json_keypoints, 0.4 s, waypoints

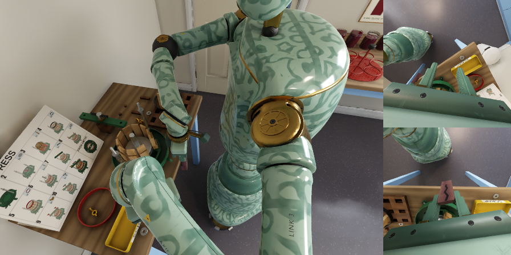R 295 137 995, 0 0 -100, 0 100 0, 32. L 328 363 1099, 0 0 -100, 89 45 0, 45. Base. Camera 214 489 1628, 7 -60 -80, -100 -3 -6
{"right": {"points": [294.7, 137.1, 1115.4, 295.1, 111.0, 995.3, 295.1, 163.4, 995.4]}, "left": {"points": [328.2, 363.4, 1218.7, 357.0, 377.5, 1098.6, 299.0, 348.4, 1098.8]}, "base": [0.0, 0.0, 0.000]}

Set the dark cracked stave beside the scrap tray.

{"right": {"points": [294.9, 136.6, 1115.7, 295.3, 116.3, 995.7, 295.3, 157.3, 995.8]}, "left": {"points": [328.4, 362.7, 1218.8, 357.4, 376.9, 1098.7, 299.3, 347.8, 1098.8]}, "base": [44.8, 72.3, -0.123]}
